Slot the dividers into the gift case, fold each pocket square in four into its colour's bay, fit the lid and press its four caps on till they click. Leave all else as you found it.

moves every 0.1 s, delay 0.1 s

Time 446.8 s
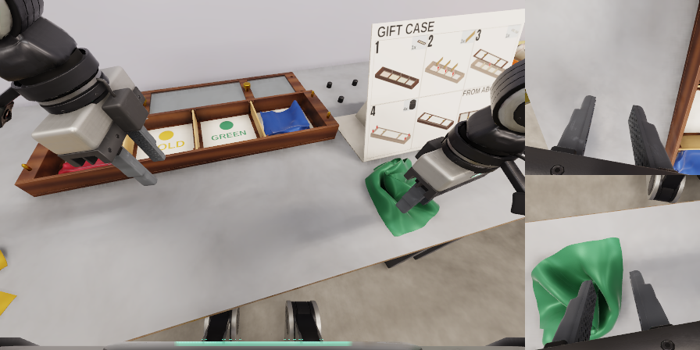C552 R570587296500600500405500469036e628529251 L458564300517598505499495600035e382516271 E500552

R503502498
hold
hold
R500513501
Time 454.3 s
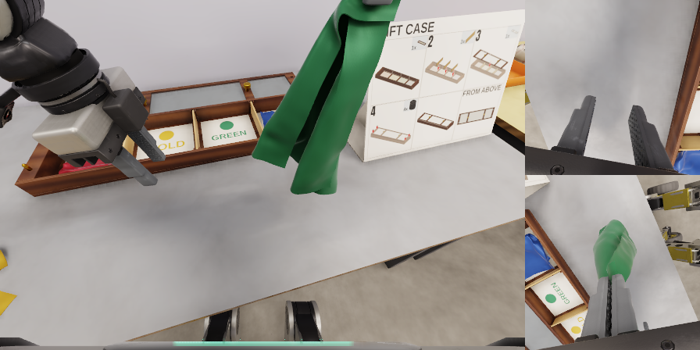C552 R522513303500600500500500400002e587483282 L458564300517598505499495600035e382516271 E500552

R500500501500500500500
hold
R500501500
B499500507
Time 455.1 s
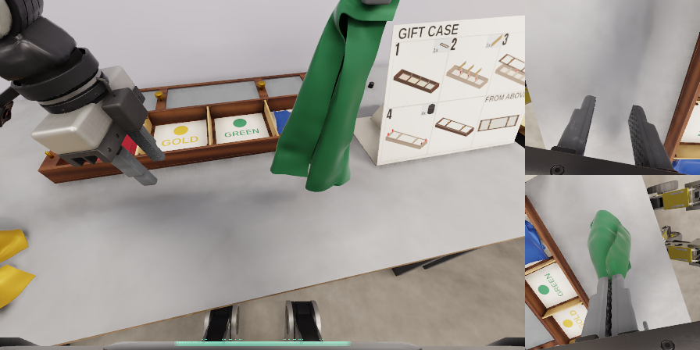C552 R522514303500600500500500400002e587484283 L458564299517598505499495600035e382516271 E500552

R499500501500499500500 L499500500 B492499557
R500500500 B493500549
B496500534
B498500515
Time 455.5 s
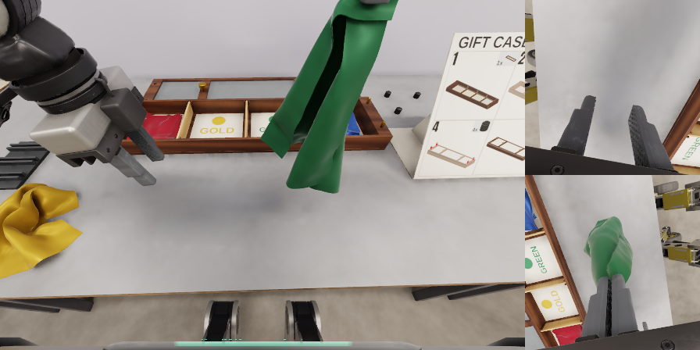C552 R522513303500600500501500400002e587484283 L458564299517598505499495600035e382516271 E500552

R502500500 L502500501
hold
hold
hold
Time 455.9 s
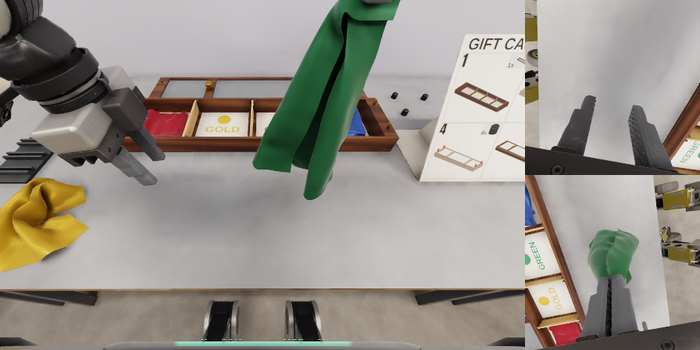C552 R522513303500600500501500400002e587484283 L458564300517598505499495600035e382516271 E500552

hold
hold
hold
hold
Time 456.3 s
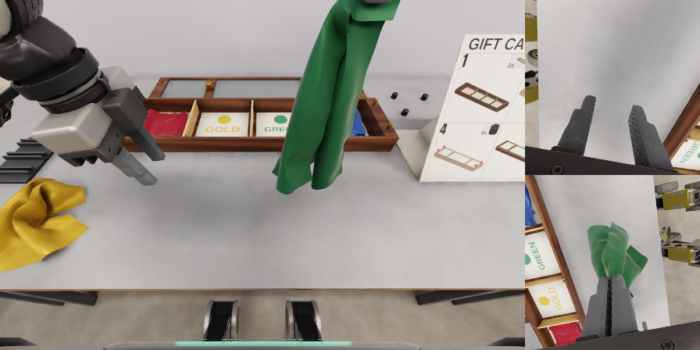C552 R522513303500600500501500400002e587484283 L458564300517598505499495600035e382516271 E500552

hold
hold
hold
hold
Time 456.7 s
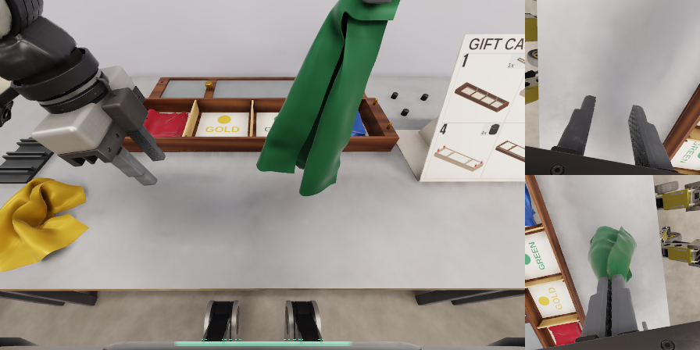C552 R522513303500600500501500400002e587484283 L458564300517598505499495600035e382516271 E500552

hold
hold
hold
hold
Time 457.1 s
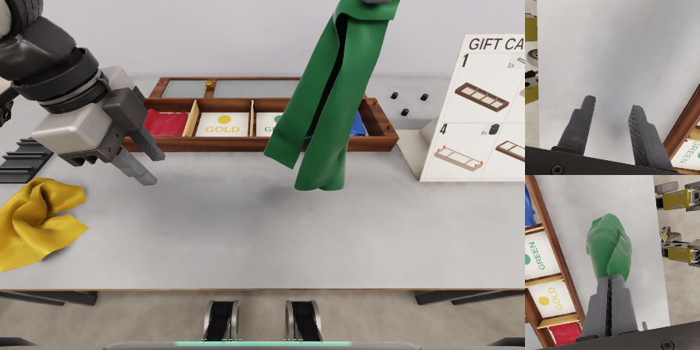C552 R522513303500600500501500400002e587484283 L458564300517598505499495600035e382516271 E500552

hold
hold
hold
hold
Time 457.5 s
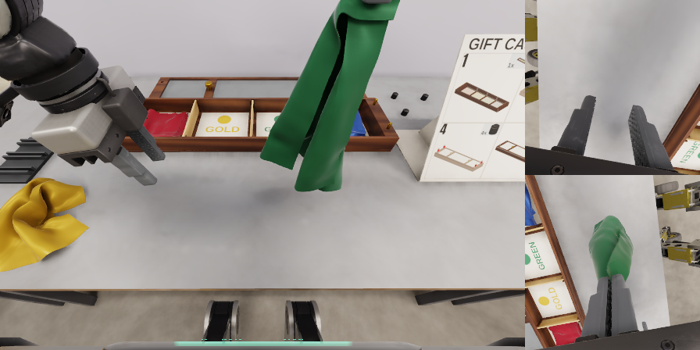C552 R522513303500600500501500400002e587484283 L458564300517598505499495600035e382516271 E500552

hold
hold
hold
hold
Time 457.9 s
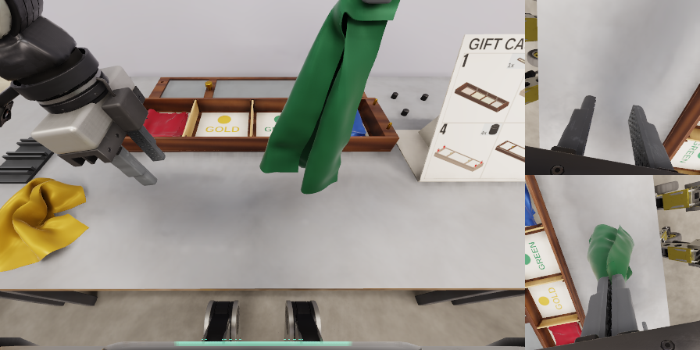C552 R522513303500600500501500400002e587484283 L458564300517598505499495600035e382516271 E500552

hold
hold
hold
hold
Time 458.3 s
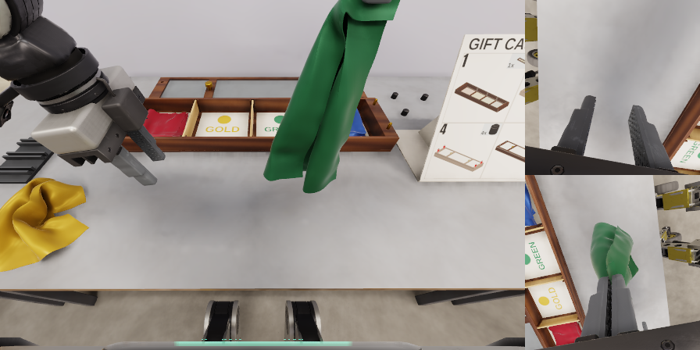C552 R522513303500600500501500400002e587484283 L458564300517598505499495600035e382516271 E500552

hold
hold
hold
hold
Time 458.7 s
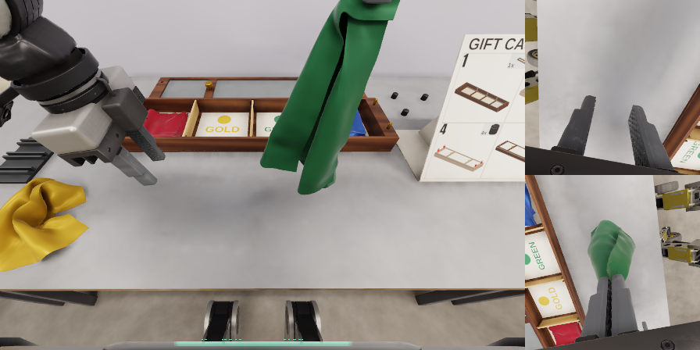C552 R522513303500600500501500400002e587484283 L458564300517598505499495600035e382516271 E500552

hold
hold
hold
hold
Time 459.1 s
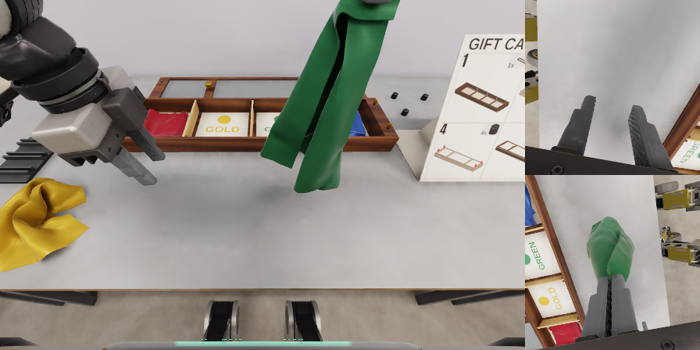C552 R522513303500600500501500400002e587484283 L458564300517598505499495600035e382516271 E500552

hold
hold
hold
hold
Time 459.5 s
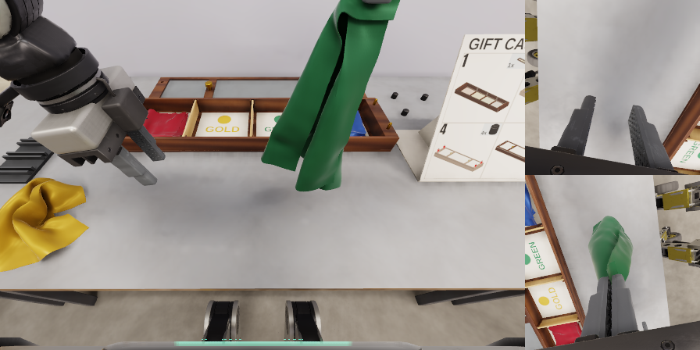C552 R522513303500600500501500400002e587484283 L458564300517598505499495600035e382516271 E500552

hold
hold
hold
hold
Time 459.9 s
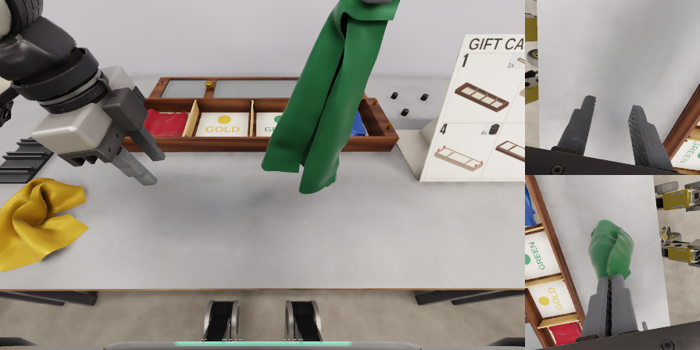C552 R522513303500600500501500400002e587484283 L458564300517598505499495600035e382516271 E500552

hold
hold
hold
hold
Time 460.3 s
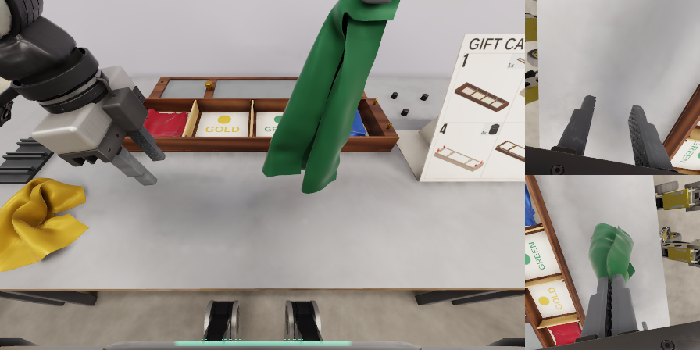C552 R522513303500600500501500400002e587484283 L458564300517598505499495600035e382516271 E500552

hold
hold
hold
hold
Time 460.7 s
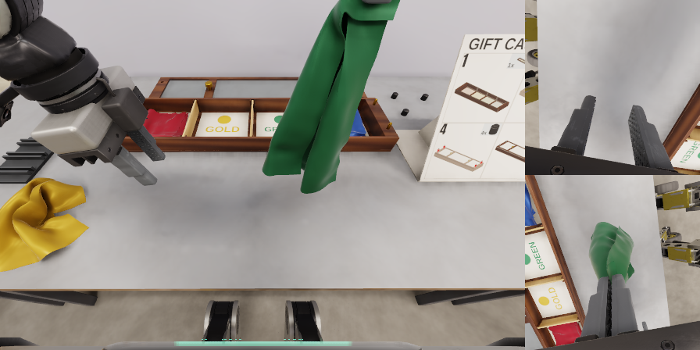C552 R522513303500600500501500400002e587484283 L458564300517598505499495600035e382516271 E500552

hold
hold
hold
hold
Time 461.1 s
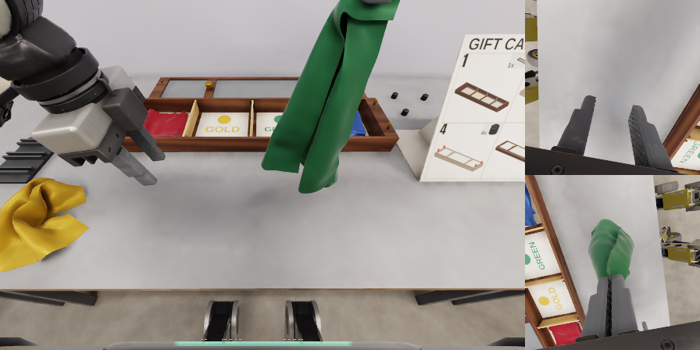C552 R522513303500600500501500400002e587484283 L458564300517598505499495600035e382516271 E500552

hold
hold
hold
hold
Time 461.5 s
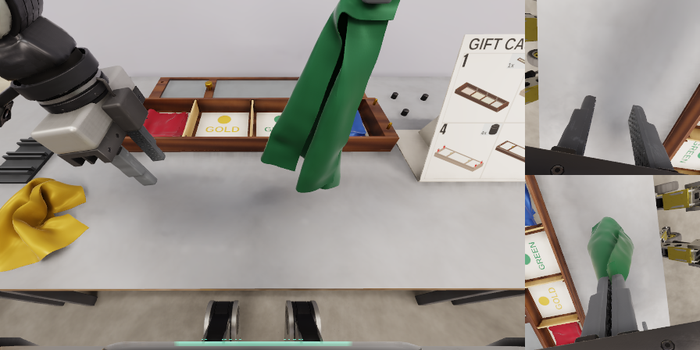C552 R522513303500600500501500400002e587484283 L458564300517598505499495600035e382516271 E500552

hold
hold
hold
hold
Re500505505
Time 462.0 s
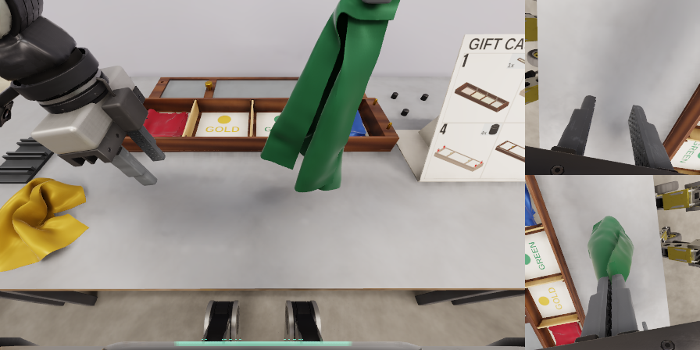C552 R522513303500600500501500400002e587484283 L458564300517598505499495600035e382516271 E500552

Re499509509
Re498511510
R493500496500502500500
R484501492500504500500
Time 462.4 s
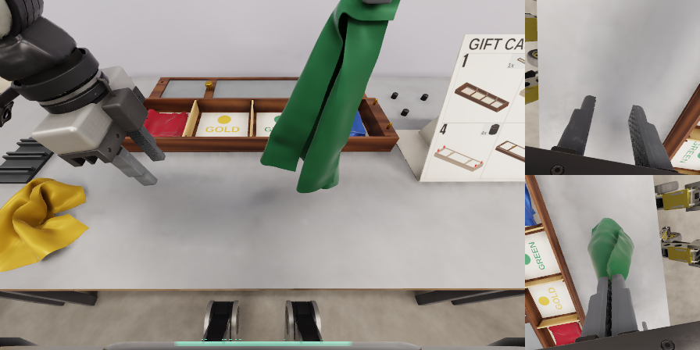C552 R522513302500600500501500400002e585487286 L458564300517598505499495600035e382516271 E500552

R478501489500505500500
R477501489500505500500
R477501489500505500500
R477501489500505500500
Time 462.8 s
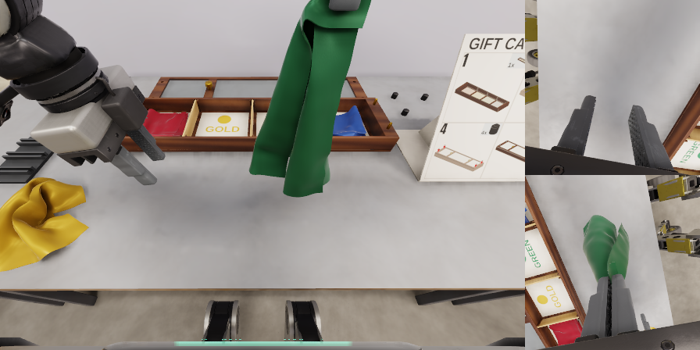C552 R512514298500600500493500400002e578483287 L458564300517598505499495600035e382516271 E500552

R480503489500505500500
R483505491500505501500
R486505492500506501500
R487505492500506500500
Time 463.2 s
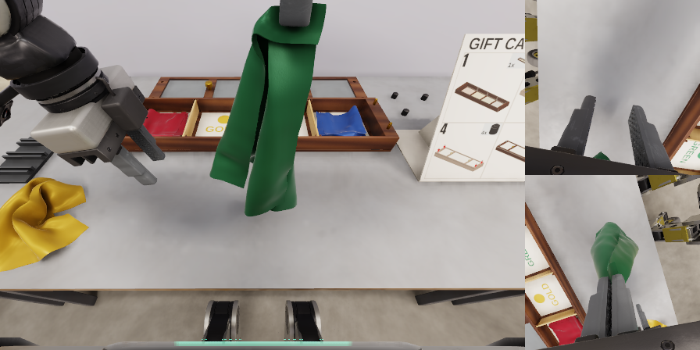C552 R504515293500600500485500401002e572481287 L458564300517598505499495600035e382516271 E500552

R493507495500505500500e497494496
R503509501500504500500e506496495
R510509505500505501500
R510510507500505501500
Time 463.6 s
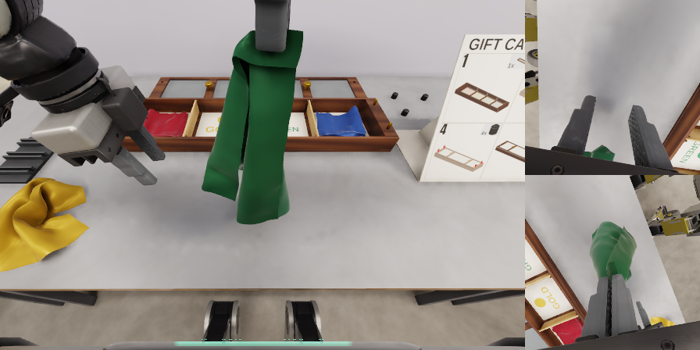C552 R503519292500600500477500403002e573480286 L458564300517598505499495600035e382516271 E500552

R513512508500504500500
R517515510500503499500
R519517511500503500500
R519518512500503500500
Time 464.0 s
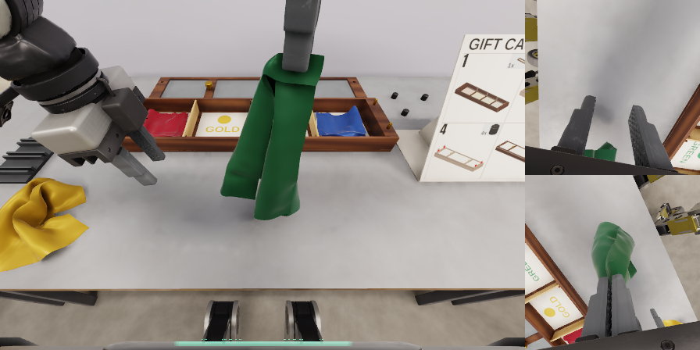C552 R509525296500600500472500404002e580485287 L458564300517598505499495600035e382516271 E500552

R520518511500503499500
R520518511500503500500e518510498
R521520513500502500500e520511497 L505502500500498501500
R524523514 L512505500499495502500
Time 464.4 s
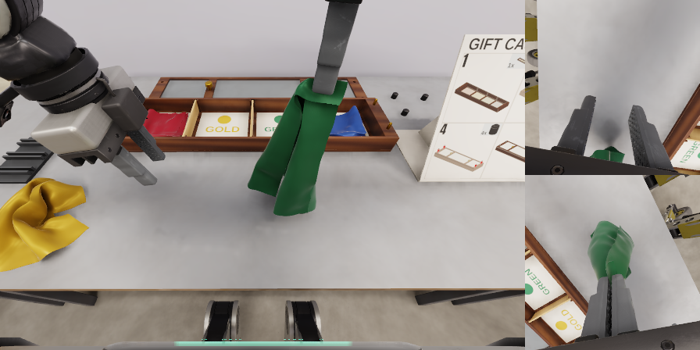C552 R518533301500600500467500405002e589490287 L459564300517598505498495600035e383516272 E500552

R526525515 L517506501499494502500
R527525515 L518506501499494502500
R526525515 L517506500499494502500
R526525515 L517506500499494502497
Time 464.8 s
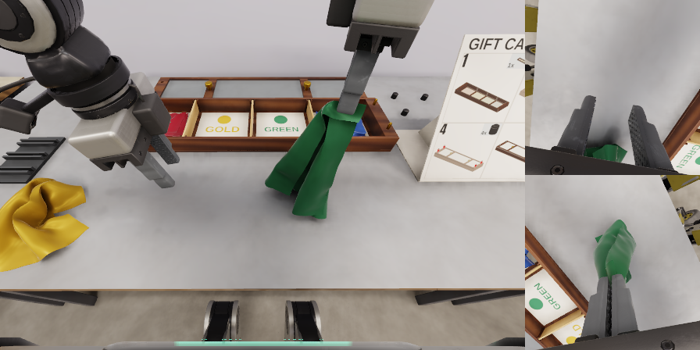C552 R529544308500600500467500406002e598499286 L466567300513599504490497599035e389514280 E500552

R525526515 L517506500499494501497
R524528514e516516494 L517506500499494501500
R523530513e515515493 L516506500499493502500
R523530513 L516506500499493502500
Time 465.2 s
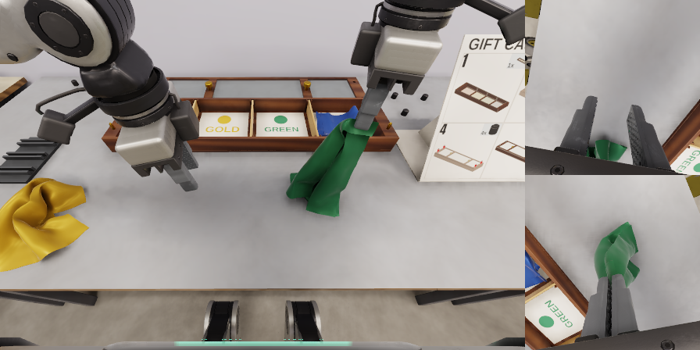C552 R540556314500600499467500406002e606506283 L473570300510599504480498598032e397512287 E500552

R522530513 L517506500499494502500
R522529514 L517506501499494502500
R521531513 L517507500499494502500e520494512
R519532511 L517507500499494502500
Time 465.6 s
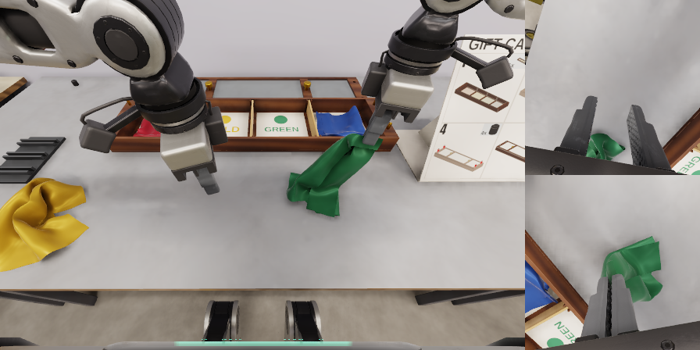C552 R550569320500600499467499406002e611514281 L480572300506600503471499596032e406510294 E500552

R519533510 L517506500499494502500
R518533510 L517506500499494501497
R518534510e504512498 L517506500499494501500
R517533511e502509499 L516506501499493502500
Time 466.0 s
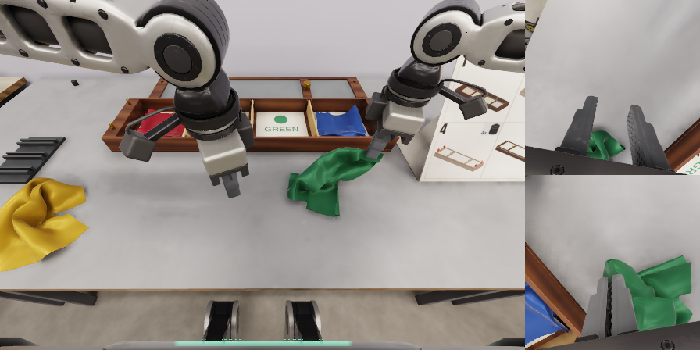C552 R558584325500600499467499406002e613521280 L488575300504600502462500592029e416510299 E500552

R512523507 L516506500499493502500
R505509503 L517506500499494502500
L512503500499496501500
hold
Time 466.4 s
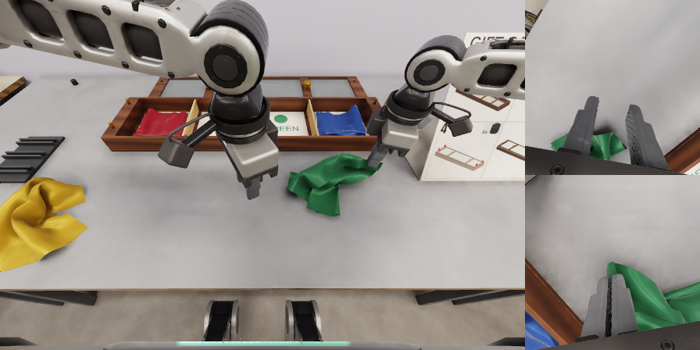C552 R562592328500600500467500406002e614522279 L495577300500600500453500588029e424510302 E500552

L500500500
hold
L501500500
R500500500496500500500 L507503501500496500500
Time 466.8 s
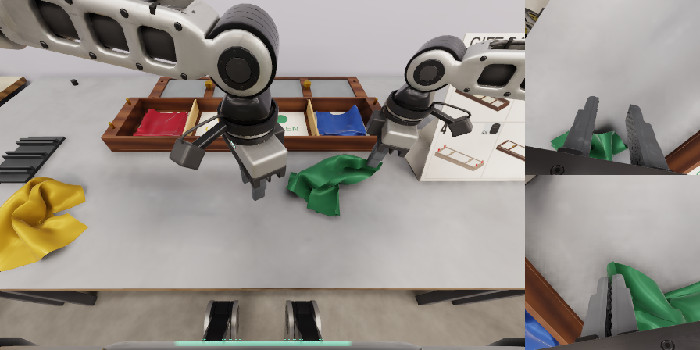C552 R562592327500600500467500406002e614522279 L496577300500600500452500588029e425510302 E500552

R500500500490500500500 L516506503500490500500
R501501500486499500500 L522508504500487500500
R500501500485499500500 L523509504500486500500
R500500499486499500500 L522509503500486500500
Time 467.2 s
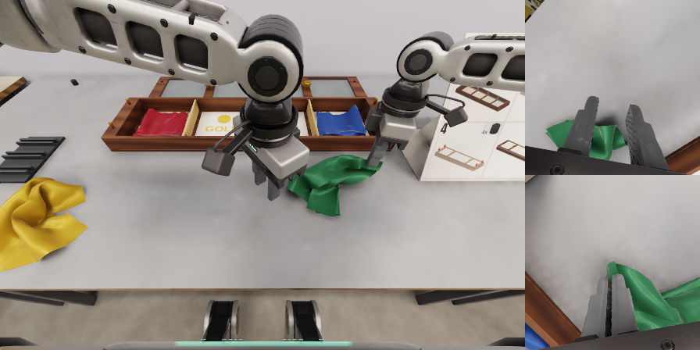C552 R562592328500598481468482407002e609523285 L504580302500600500437500578029e433511304 E500552

R500500499486499500500 L522509504500487500500e523500503
R500499500486499500500 L523508504500487500500
R500499500486499500500 L523508504501487499503
R500499500490499500500 L522509503500487499500
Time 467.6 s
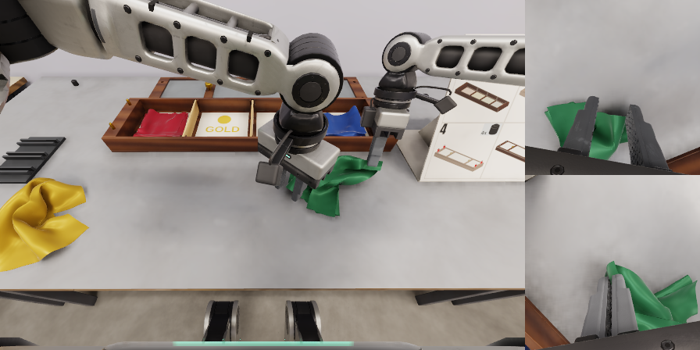C552 R562592327500592461469463412002e602525291 L514585303500600500423500564029e444513305 E500552

R499500500 L522508504500486500500
L523508504500486500500
L523509503500487500500
L522509503501487500500
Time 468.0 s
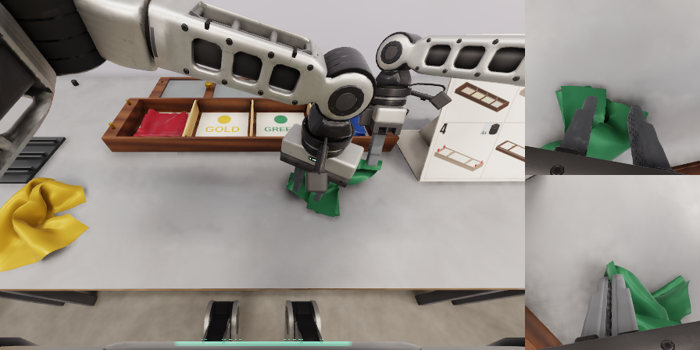C552 R562592327501591457470460414002e601525293 L524589305500600499411500546032e454516305 E500552

L522508504501487499500
L516505503500491499500
L506502501500496500500
hold
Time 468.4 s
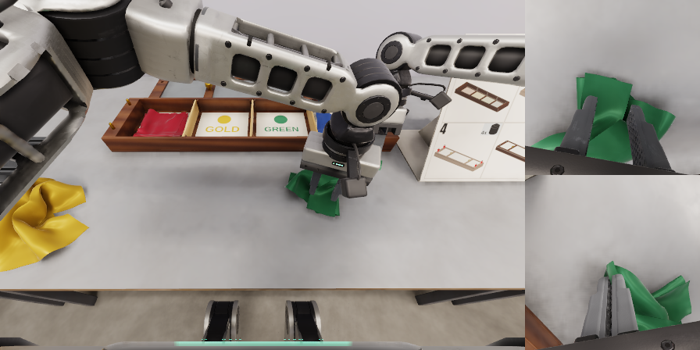C552 R562592327501591458470460414002e601525292 L531591306500600500406500533032e461518305 E500552

L500500500
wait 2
R501500500
R501501500
hold
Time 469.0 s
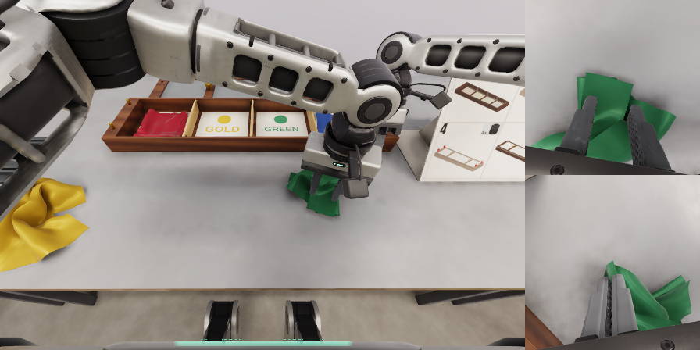C552 R562592327501591458470460414002e601525292 L531591306500600500406500534032e461518305 E500552

hold
L502509498
L505518497500499500497e508506499
L507522496
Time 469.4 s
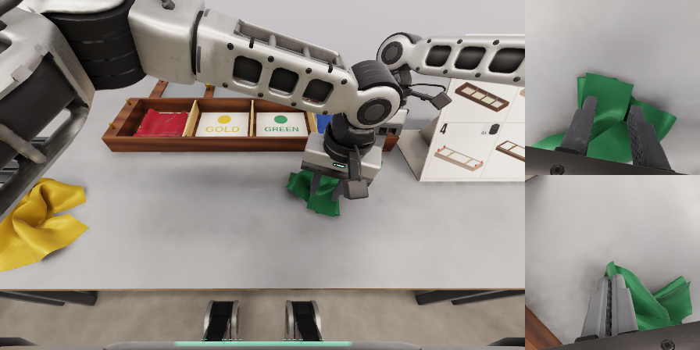C552 R562592327501591458470460414002e601525292 L531594306500600500406500534032e463520304 E500552

L507520496500499500500
L504514497
L501508499
L500505500
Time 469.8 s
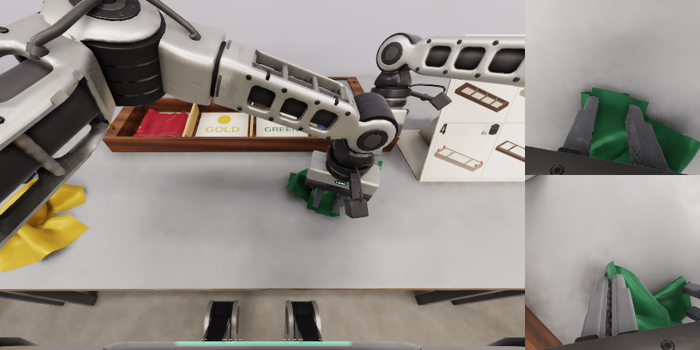C552 R562592327501591458470460414002e601525292 L534601304500600500405500532029e465524304 E500552

L500504501
L500504500
L500504500
hold
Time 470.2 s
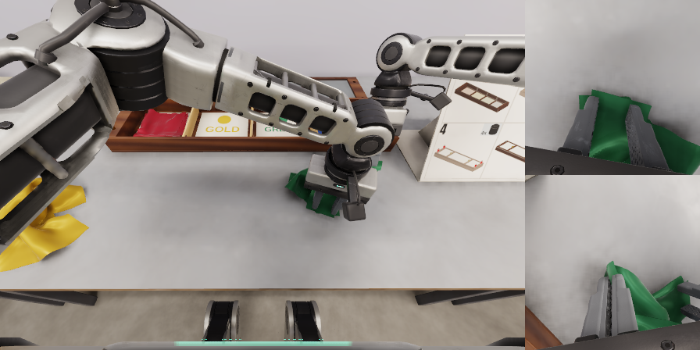C552 R562592327501591458470460414002e601525292 L534603304500600500405500532029e465525304 E500552

L500501500
L500501500500500500495
hold
hold
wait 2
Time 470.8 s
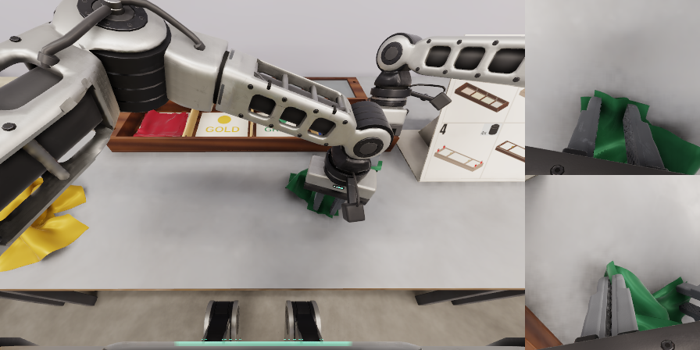C552 R562592327501591458470460414002e601525293 L534603304500600500405500532025e466525304 E500552

hold
L500501500500500500495
hold
L500501500500500500494
hold
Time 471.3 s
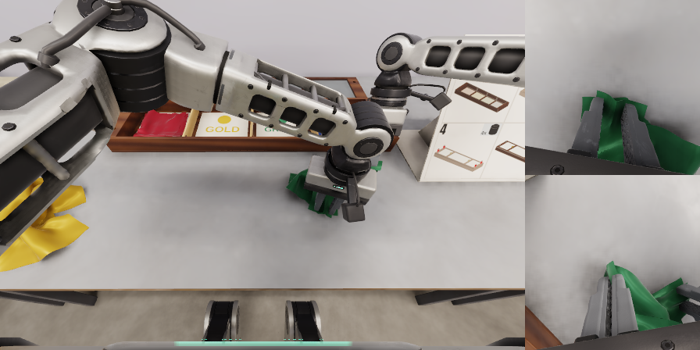C552 R562592327501591458470460414002e601525293 L534603305500600500405500532014e466525304 E500552

L500501500500500500496
hold
L500501500500500500497
hold
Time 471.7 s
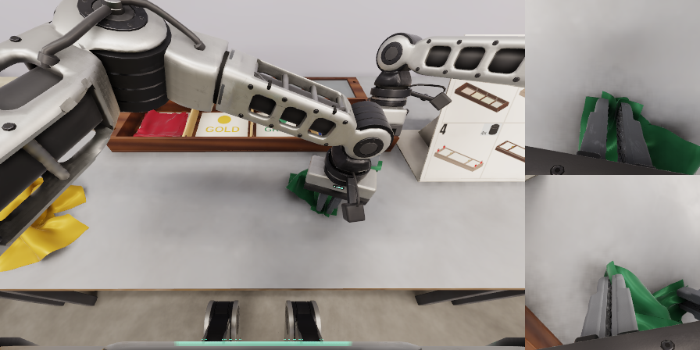C552 R562592327501591458470460414002e601525293 L534603305500600500405500532007e466525304 E500552

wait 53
L500500500
L500499500
L500498500500500500495
L500497500
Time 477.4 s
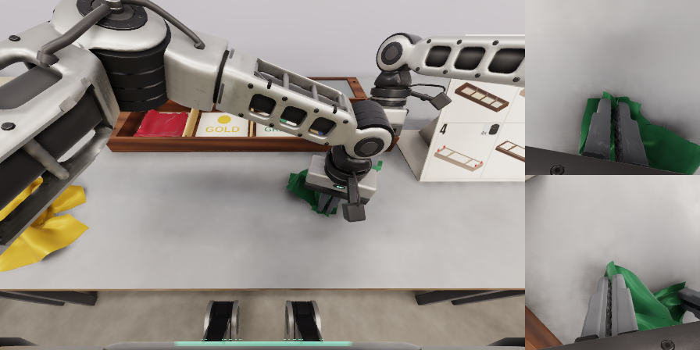C552 R562592327501591458470460414002e601525292 L534603305500600500405500532003e465524304 E500552

hold
hold
hold
R500494498501496502500 L497492499500503500500
R500488496502492504500 L494484498500507500500
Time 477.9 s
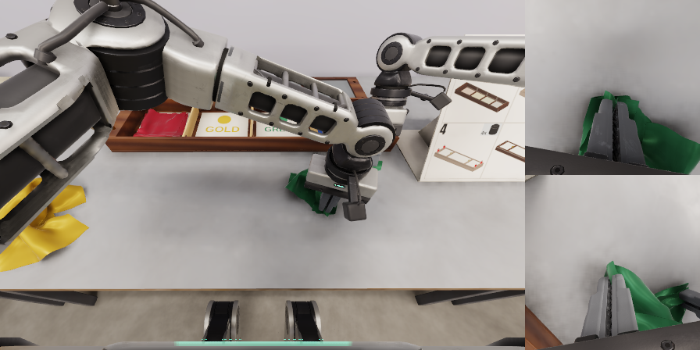C552 R562592327501591458471460413002e602525292 L534602304500600500406500533003e465523304 E500552

R499486495502491504500 L493480498500508500500
R498486495502491504500 L492480497499508500500
R497485494502491504500 L490480497499508500500
R495483492502491504500 L488479497500509500500
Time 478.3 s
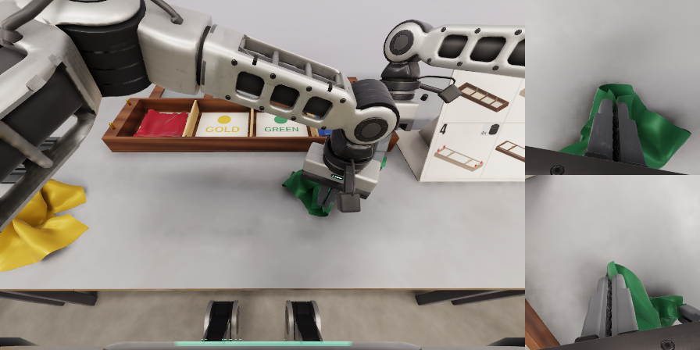C552 R562586325500592461486462409002e604523289 L530593303500600500410500544003e460519305 E500552

R493481490501489505500 L485477497499512500500e484484500
R490478489501486505500 L483475496497515499500
R488476487502485505500e502489496 L480474496497515499500
R486475486502485505500e501487496 L477473496497515499500
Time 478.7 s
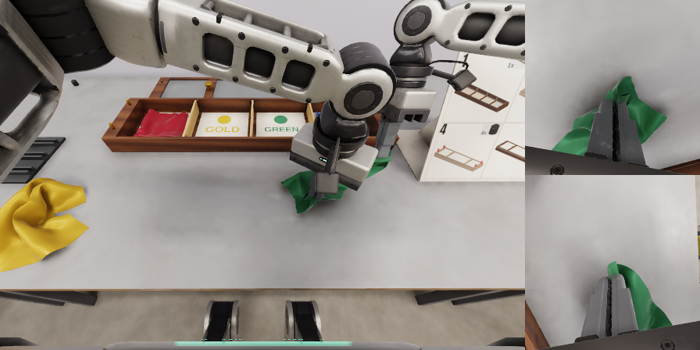C552 R558577321501593464506464407002e606519287 L523583302501600498420503561003e450513305 E500552

R486474485501485506500e500488497 L476472495497516499500
R485474485501484506500 L476473495497516500500
R485474485501484505500 L476473496497516500500
R485474485501485505500 L476472495496516499500
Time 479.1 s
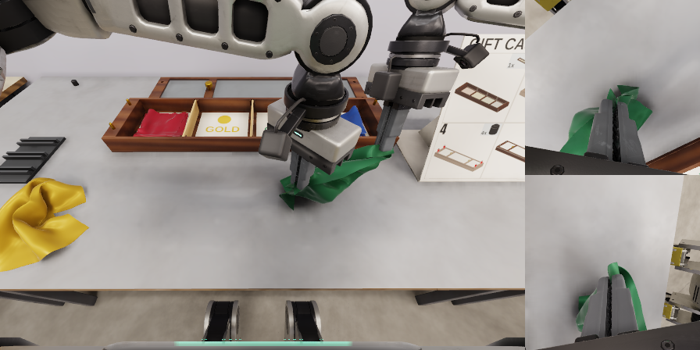C552 R552565314501594467530468410002e606514286 L513570300502600493437506578003e438509304 E500552

R485474486502485506500 L475472495496516499500
R485475486502485506500 L476473495497516499500
R485476486501485505500 L477475496497516500500
R486478487501485505500 L478477496497515500500
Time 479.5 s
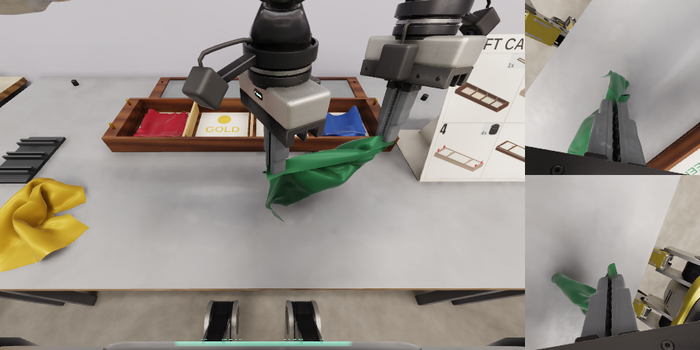C552 R545554308501595470553474419002e605510286 L502558298501599488459511590003e428507302 E500552

R487480488501484505500 L480480496497511499500
R487482489501484505500e493490502 L482483496497508499500
R487484490500484505500 L483485496497507499500
R487485491500484505500 L485486496498507499500e487496494
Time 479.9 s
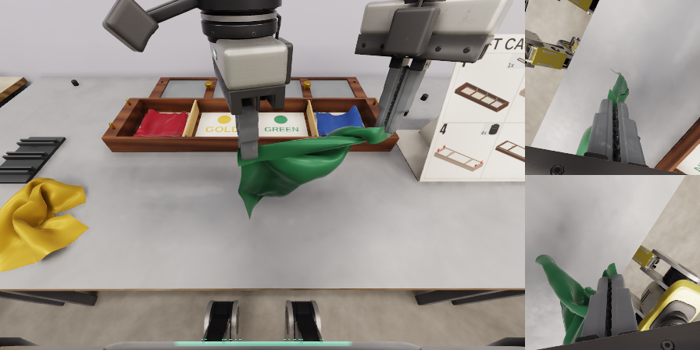C552 R539545302500596472573480434002e602507287 L493549296501599484474516595003e421506299 E500552

R488486492500484505500 L486487496498507499500e488496494
R488486492501485504500 L485488496497506499500e488499495
R488486491501485504500 L485489496497506499500
R488486491501484505500 L485488496497507499500
